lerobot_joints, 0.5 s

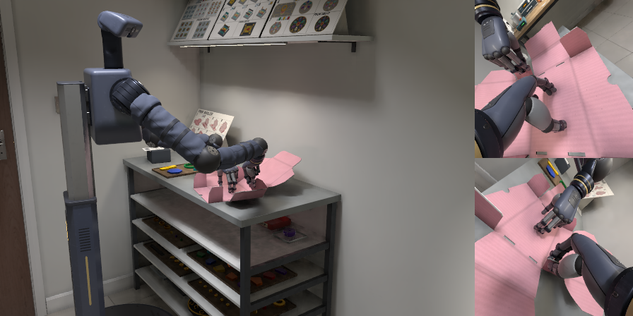R joints 43 33 -50 79 81 -61 -71, 573 -125 913, 24 5 -97, -1 100 5, 0, tips 13 41 124, 22 54 125, 6 53 124, -10 40 60, -21 39 54. L joints 36 19 -51 82 61 -62 -39, 506 9 867, 1 -1 -100, -21 98 -1, 67, tips 15 -5 124, 23 -88 125, 7 -87 125, -10 -40 66, -22 -39 60. Torso joints 810. Base. Camera -214 -1735 1457, 40 89 -23, 91 -41 0
{"right_j1.pos": 42.7, "right_j2.pos": 32.8, "right_j3.pos": -50.2, "right_j4.pos": 79.1, "right_j5.pos": 81.4, "right_j6.pos": -60.9, "right_j7.pos": -70.6, "right_grip.pos": 0, "right_thumb_x.pos": 13.1, "right_thumb_y.pos": 41.1, "right_thumb_z.pos": 123.8, "right_index_x.pos": 22.4, "right_index_y.pos": 54.1, "right_index_z.pos": 125.3, "right_middle_x.pos": 6.0, "right_middle_y.pos": 53.5, "right_middle_z.pos": 124.5, "right_ring_x.pos": -9.5, "right_ring_y.pos": 39.9, "right_ring_z.pos": 59.9, "right_little_x.pos": -21.0, "right_little_y.pos": 39.3, "right_little_z.pos": 54.4, "left_j1.pos": 35.6, "left_j2.pos": 19.3, "left_j3.pos": -51.2, "left_j4.pos": 82.3, "left_j5.pos": 60.9, "left_j6.pos": -62.4, "left_j7.pos": -39.4, "left_grip.pos": 70, "left_thumb_x.pos": 14.8, "left_thumb_y.pos": -5.3, "left_thumb_z.pos": 124.3, "left_index_x.pos": 23.4, "left_index_y.pos": -87.6, "left_index_z.pos": 125.3, "left_middle_x.pos": 7.1, "left_middle_y.pos": -87.0, "left_middle_z.pos": 125.2, "left_ring_x.pos": -9.8, "left_ring_y.pos": -40.0, "left_ring_z.pos": 66.0, "left_little_x.pos": -21.6, "left_little_y.pos": -39.2, "left_little_z.pos": 59.6, "t1.pos": 809.9, "forward.pos": 0.0, "left.pos": 0.0, "turn_left.pos": 0.0}

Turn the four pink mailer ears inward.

{"right_j1.pos": 30.5, "right_j2.pos": 38.2, "right_j3.pos": -49.7, "right_j4.pos": 91.1, "right_j5.pos": 71.9, "right_j6.pos": -43.8, "right_j7.pos": -72.6, "right_grip.pos": 0, "right_thumb_x.pos": 19.1, "right_thumb_y.pos": 61.1, "right_thumb_z.pos": 115.8, "right_index_x.pos": 20.9, "right_index_y.pos": 43.9, "right_index_z.pos": 121.3, "right_middle_x.pos": 5.1, "right_middle_y.pos": 44.8, "right_middle_z.pos": 120.3, "right_ring_x.pos": -10.5, "right_ring_y.pos": 41.7, "right_ring_z.pos": 56.6, "right_little_x.pos": -21.0, "right_little_y.pos": 40.3, "right_little_z.pos": 52.4, "left_j1.pos": 35.3, "left_j2.pos": 18.7, "left_j3.pos": -51.3, "left_j4.pos": 80.0, "left_j5.pos": 61.3, "left_j6.pos": -61.6, "left_j7.pos": -40.8, "left_grip.pos": 54, "left_thumb_x.pos": 14.9, "left_thumb_y.pos": -12.1, "left_thumb_z.pos": 124.4, "left_index_x.pos": 23.5, "left_index_y.pos": -87.1, "left_index_z.pos": 124.6, "left_middle_x.pos": 5.0, "left_middle_y.pos": -91.2, "left_middle_z.pos": 126.2, "left_ring_x.pos": -9.8, "left_ring_y.pos": -40.0, "left_ring_z.pos": 66.1, "left_little_x.pos": -21.3, "left_little_y.pos": -39.2, "left_little_z.pos": 58.9, "t1.pos": 808.8, "forward.pos": -0.1, "left.pos": 0.0, "turn_left.pos": 0.0}
